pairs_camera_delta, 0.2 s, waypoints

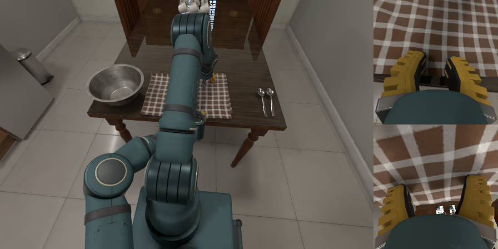R 103 -256 936, 1 24 97, -100 -3 2, 71. L 49 -51 791, 8 -36 93, 100 8 -6, 31. Head -85 56. Camera 1407, 0 -56 -83

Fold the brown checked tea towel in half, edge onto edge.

R: position x=+0 y=+0 z=+0 grip=-1 | L: position x=+0 y=+1 z=+2 rotation rx=-0.5 ry=+0.0 rz=+0.0 grip=-10 | head pan=+0.2 tilt=-0.1
